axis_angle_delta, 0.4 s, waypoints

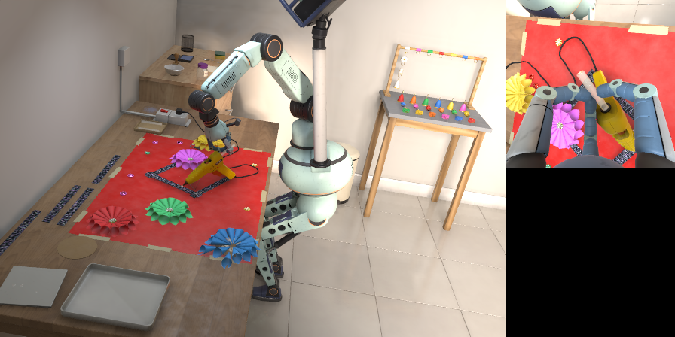R 261 313 882, -40 -33 -86, 26 86 -45, 6, tips 0 -7 132, 16 9 133, -6 3 133. Base. Camera 75 2082 1722, 4 -89 -45, -99 -10 13

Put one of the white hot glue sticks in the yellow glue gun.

position: -0.2 -0.2 0.2; gripper: 0.0; thumb: 0.0 0.3 -0.2; index: -0.7 -0.3 -0.3; middle: 0.5 -0.2 -0.4
base: 0.0 0.0 0.0
